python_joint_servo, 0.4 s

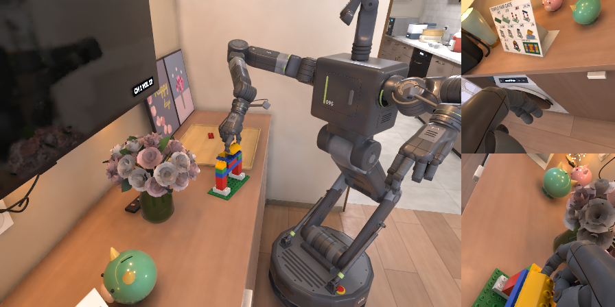R joints 112 54 -122 124 -123 46 -124, 440 -171 179, 2 -3 -100, 88 47 0, 38, tips 15 10 117, 15 82 116, 7 44 63, -10 42 56, -22 41 51. L joints 43 109 -29 124 93 -59 28, 359 419 327, 0 -1 -100, -100 0 0, 77, tips 15 0 124, 24 -93 126, 6 -93 125, -10 -40 66, -21 -39 60. Torso joints 296. Base. Camera 983 671 692, -47 -75 -47, -84 54 0
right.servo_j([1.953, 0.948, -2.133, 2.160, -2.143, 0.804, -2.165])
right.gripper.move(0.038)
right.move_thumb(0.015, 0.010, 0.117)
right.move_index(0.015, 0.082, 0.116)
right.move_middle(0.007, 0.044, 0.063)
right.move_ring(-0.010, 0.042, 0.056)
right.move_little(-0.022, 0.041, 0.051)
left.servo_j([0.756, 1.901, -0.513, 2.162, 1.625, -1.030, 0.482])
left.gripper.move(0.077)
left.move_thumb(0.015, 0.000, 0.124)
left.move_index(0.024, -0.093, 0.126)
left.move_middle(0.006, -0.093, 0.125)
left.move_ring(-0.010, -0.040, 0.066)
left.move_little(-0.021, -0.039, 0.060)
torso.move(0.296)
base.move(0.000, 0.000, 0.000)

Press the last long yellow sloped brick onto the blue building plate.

right.servo_j([1.905, 0.934, -2.137, 2.165, -2.252, 0.828, -2.108])
right.gripper.move(0.023)
right.move_thumb(0.017, 0.039, 0.111)
right.move_index(0.018, 0.056, 0.108)
right.move_little(-0.021, 0.042, 0.051)
left.move_ring(-0.010, -0.040, 0.065)
left.move_little(-0.021, -0.040, 0.059)
